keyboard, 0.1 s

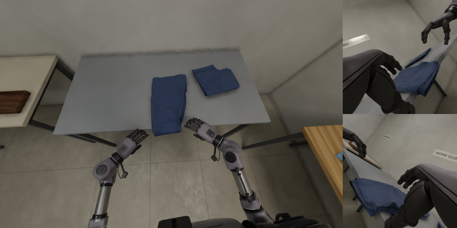R 115 641 183, -53 74 42, -58 -67 46, 79, tips 15 -1 125, 25 94 125, 5 94 125, -15 94 122, -37 91 108. L -165 659 128, 43 73 53, -46 68 -57, 79, tips 15 1 124, 25 -94 125, 5 -94 125, -15 -94 122, -37 -91 108. Base. Head -8 66. Camera 728, 0 91 41, 100 0 0

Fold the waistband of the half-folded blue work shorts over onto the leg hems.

R> a6 f15 s5 i2 e1 j2 little 1 2 0 L> d7 f12 w1 i2 q1 l2
